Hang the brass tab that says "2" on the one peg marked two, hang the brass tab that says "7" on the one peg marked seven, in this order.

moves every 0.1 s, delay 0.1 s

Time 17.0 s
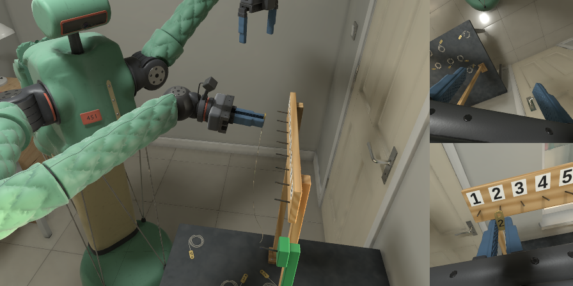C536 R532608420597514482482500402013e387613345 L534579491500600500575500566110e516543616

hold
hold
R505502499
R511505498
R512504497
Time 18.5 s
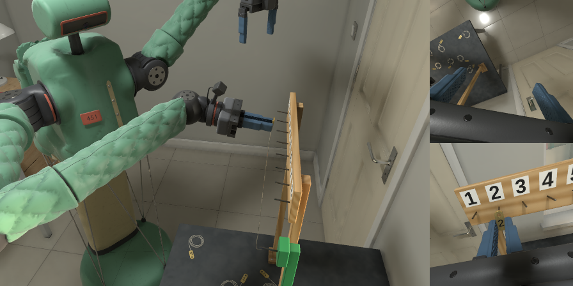C536 R538610419597514482482500402013e391616346 L534579491500600500575500566110e516543616

hold
hold
R501499499
R503500499
R504500499e504501501
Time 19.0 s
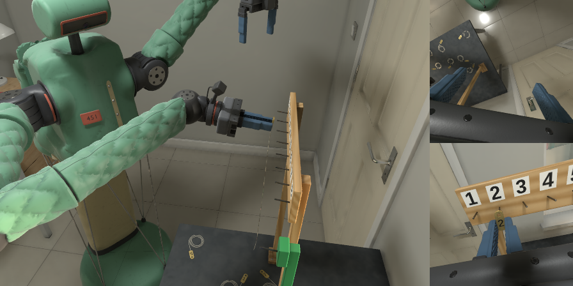C536 R538610419597514482482500402013e391616346 L534579491500600500575500566110e516543616

R504499499
R504499499
R505499499
R506499499
R506500499
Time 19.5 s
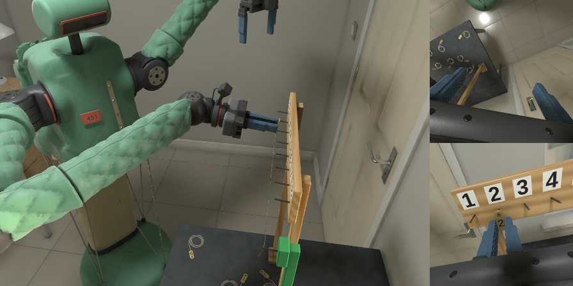C536 R541611419597514482482500402013e393616347 L534579491500600500575500566110e516543616

R505500499
R504500499
hold
hold
hold
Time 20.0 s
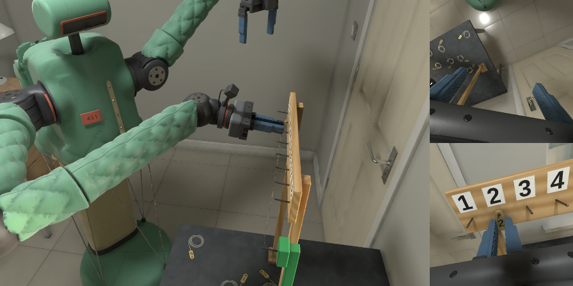C536 R545612418597514482482500402013e395617348 L534579491500600500575500566110e516543616

hold
hold
hold
R499499500500499500519
hold
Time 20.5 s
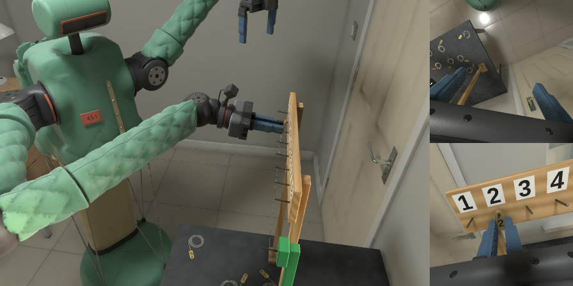C536 R545612418597514482482500402013e395617348 L534579491500600500575500566110e516543616

R498498500
hold
R495498501
R490497502e499500500
R484496503e493499497
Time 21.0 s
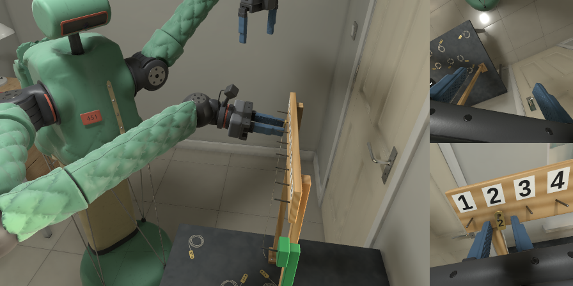C536 R544612418598514483483500401032e394617347 L534579491500600500575500566110e516543616

R480495503e490499496
R477496503e489500496
R478495503e490501496
R483496504e494500498
R492498502
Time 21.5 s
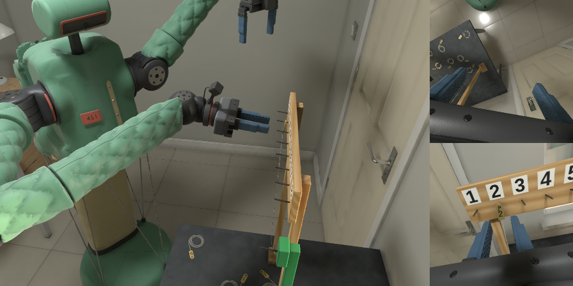C536 R535610420598514483483500401032e388615345 L534579491500600500575500566110e516543616

R497498500
hold
hold
hold
hold
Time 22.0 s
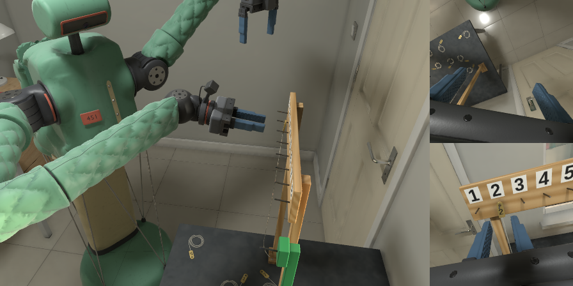C536 R533610420598514483483500401032e387615345 L534580491500600500575500566110e516543616

hold
R498498500
hold
hold
hold
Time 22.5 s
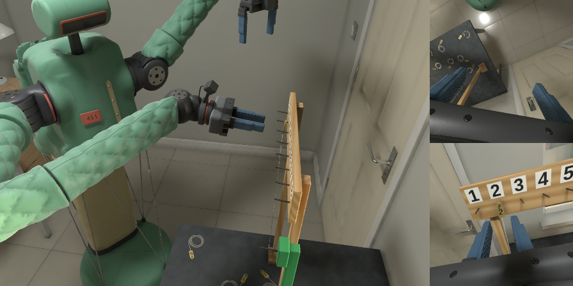C536 R533610420598514483483500401032e387615345 L534579491500600500575500566110e516543616

hold
hold
hold
hold
hold
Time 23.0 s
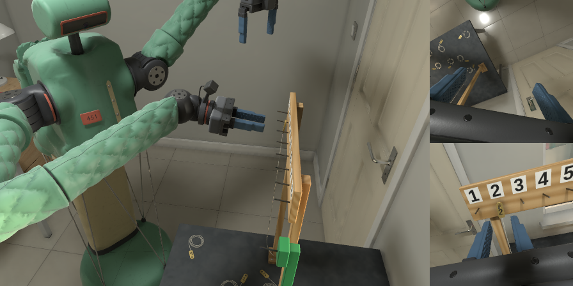C536 R533610420598514483483500401032e387615345 L534579491500600500575500566110e516543616

hold
hold
hold
hold
R490510500499500501500
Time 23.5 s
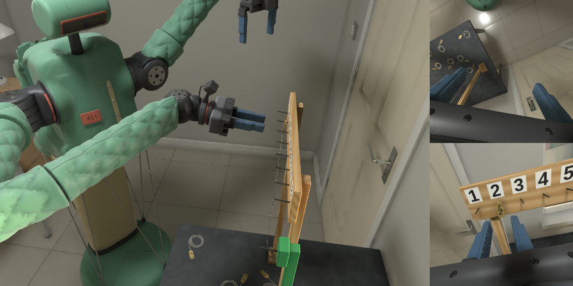C536 R533610420598514483483500401032e387615345 L534579491500600500575500566110e516543616

R483521499497499502500
R481529496493495506500e481503494
R483531493490492510500e476490494
R487528492488491511500e478481496
R490525493488491512500
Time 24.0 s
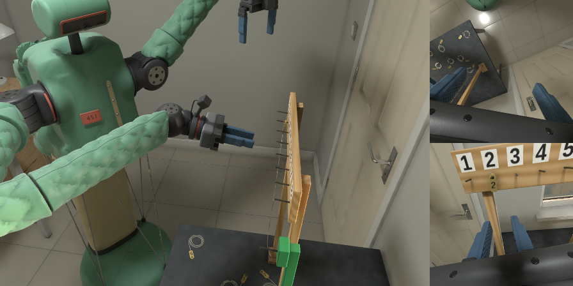C536 R526623418597523489491487401032e379615342 L534579491500600500575500566110e516543616

R493523493487491512500
R494524493487490512500
R494524492487490511500e491473503
R493524491488490511500e493470505
R493524491488489511500e498470508
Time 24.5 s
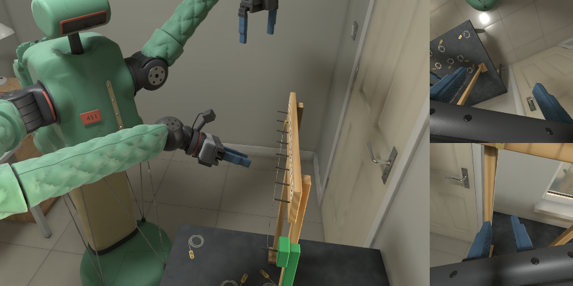C536 R523637414591541497513465407032e371602343 L534579491500600500575500566110e516543616

R494523492488489511500e499469508
R495523492488489511500e504467511
R496524492488488511500e507465513
R496524493488488511500e511465515
R496523492489488510500e515465518
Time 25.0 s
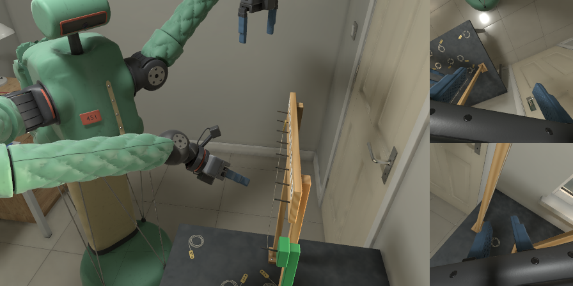C536 R521650409581558505540451423032e370585347 L534579491500600500575500566110e516543616

R497523492489488510500e518465520
R497524492489488510500
R497523492489487510500
R497524492489487510500
R497524493490487510500
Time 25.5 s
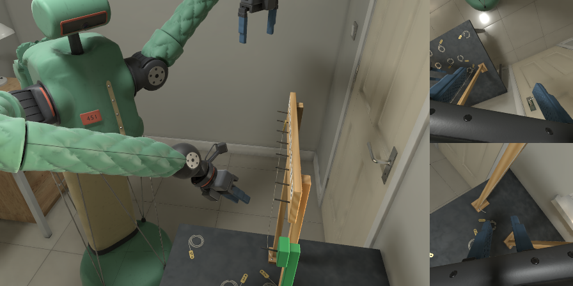C536 R520665404566575509567447449032e379565359 L534579491500600500575500566110e516543616

R497525493490486510500
R498524493490485510500
R498523493491486510500
R498524494491486510500
R499524494491485510500
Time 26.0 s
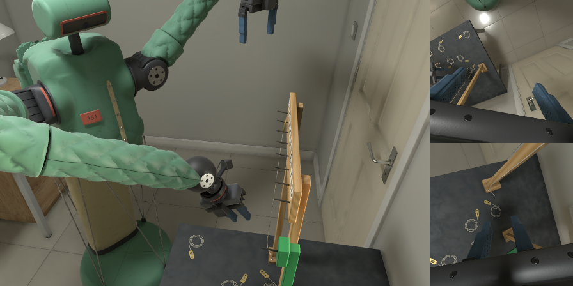C536 R520677401550586510585454475032e386569359 L534579491500600500575500566110e516543615

R500523495492485509500e522524497
R500524495492485509500e524524499
R501523495493485510500e526524501
R501523495493485510500
R501523495493485509500
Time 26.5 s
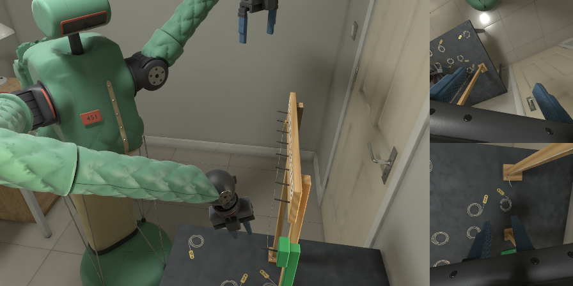C536 R521691398531595509595469506032e396579358 L534579491500600500575500566110e516543616

R501523496493484509500
R502523497494484510500
R503522496494485510500
R503524497495484510500
R504524498495483509500e531523511
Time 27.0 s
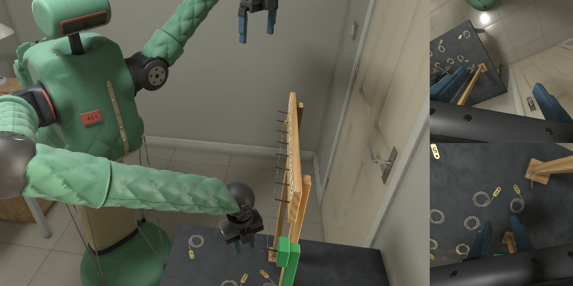C536 R523704396511599504592488536032e408589360 L534579491500600500575500566110e516543616

R506526499496483507500e531524512
R509529500496483505500
R513538502498486503500
R519543506499490501500
R521543510
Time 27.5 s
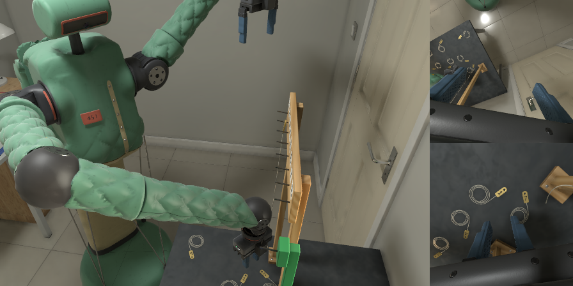C536 R529722396500600500579500562032e421601365 L534579491500600500575500566110e516543616

R521538512e531538518
R519531513500500499500e529532519
R516521512
R508510508
R501502503
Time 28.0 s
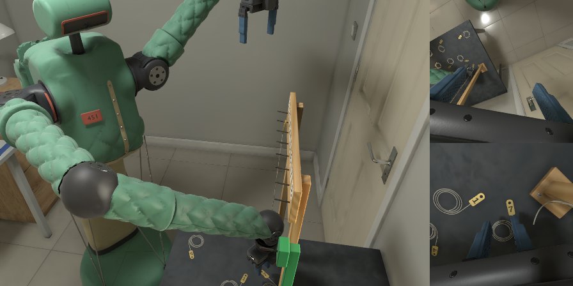C536 R540740402500600500577500564032e434617373 L534580491500600500575500566110e516543616

L497498499
hold
R499499500
hold
R500499501
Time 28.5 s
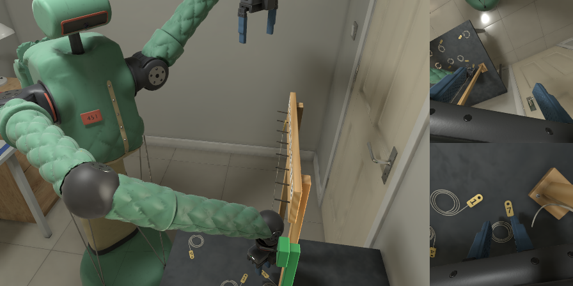C536 R540740402500600500577500564032e435618373 L534579491500600500575500566110e516542616

R500499500
R500499500
hold
hold
hold
R502505503500500500494
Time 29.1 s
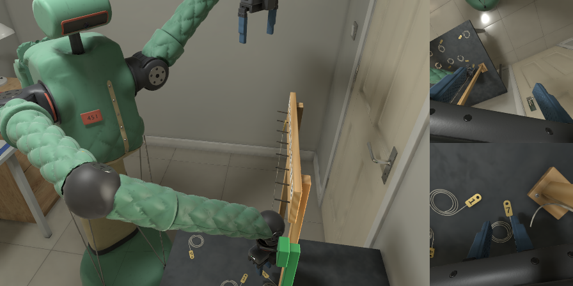C536 R540740402500600500577500564032e435618373 L534579491500600500575500566110e516542615

R505512506
R505517506500499500500
R504516504
R501515503
R500512502
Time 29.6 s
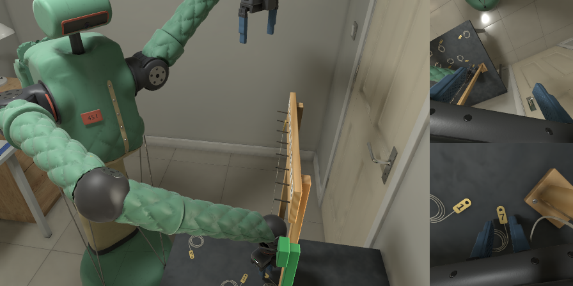C536 R543748405500600500577500564026e438624376 L534580491500600500575500566110e516543615

R500509500
R499507500
R498504500
R499501500
hold
